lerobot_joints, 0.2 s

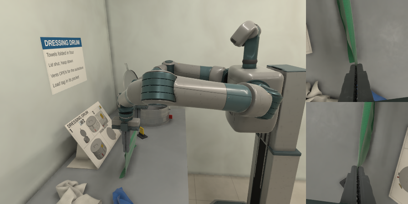R joints 98 28 -105 93 -87 77 -27, 660 -129 155, 7 -1 -100, 100 3 7, 3. L joints 108 30 -120 97 -80 67 -27, 653 171 155, 8 1 -100, -100 -2 -8, 3. Torso joints 712. Base. Camera 383 977 667, 14 -94 -31, -99 -14 -4
{"right_j1.pos": 98.4, "right_j2.pos": 27.8, "right_j3.pos": -104.6, "right_j4.pos": 93.5, "right_j5.pos": -87.4, "right_j6.pos": 77.4, "right_j7.pos": -26.5, "right_grip.pos": 2, "left_j1.pos": 108.2, "left_j2.pos": 29.6, "left_j3.pos": -119.8, "left_j4.pos": 96.7, "left_j5.pos": -80.3, "left_j6.pos": 66.6, "left_j7.pos": -26.9, "left_grip.pos": 2, "t1.pos": 712.3, "forward.pos": 0.0, "left.pos": 0.0, "turn_left.pos": 0.0}

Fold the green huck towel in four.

{"right_j1.pos": 96.5, "right_j2.pos": 31.8, "right_j3.pos": -107.9, "right_j4.pos": 108.7, "right_j5.pos": -100.6, "right_j6.pos": 71.8, "right_j7.pos": -12.2, "right_grip.pos": 4, "left_j1.pos": 108.3, "left_j2.pos": 31.9, "left_j3.pos": -124.9, "left_j4.pos": 111.4, "left_j5.pos": -96.2, "left_j6.pos": 59.4, "left_j7.pos": -9.4, "left_grip.pos": 3, "t1.pos": 712.1, "forward.pos": 0.2, "left.pos": 0.0, "turn_left.pos": 0.0}
